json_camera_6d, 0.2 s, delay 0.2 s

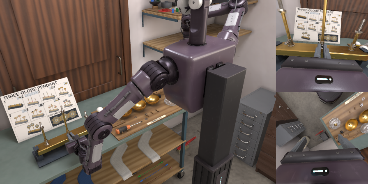R 342 -239 1548, 11 88 46, -99 15 -6, 110. L -388 248 1300, -59 -37 71, 80 -31 51, 8. Base. Camera 933, -4 -87 -49
{"right": {"position": [0.342, -0.239, 1.548], "rotation": [0.127, 0.446, -0.886, -0.986, 0.154, -0.064], "gripper": 0.110}, "left": {"position": [-0.388, 0.248, 1.300], "rotation": [-0.037, -0.875, -0.483, 0.803, -0.314, 0.506], "gripper": 0.008}, "base": [0.000, 0.000, 0.000]}

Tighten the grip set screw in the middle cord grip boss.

{"right": {"position": [0.342, -0.239, 1.548], "rotation": [0.127, 0.445, -0.886, -0.986, 0.153, -0.064], "gripper": 0.110}, "left": {"position": [-0.388, 0.248, 1.301], "rotation": [0.603, -0.794, 0.078, 0.533, 0.474, 0.701], "gripper": 0.000}, "base": [0.000, 0.000, 0.000]}
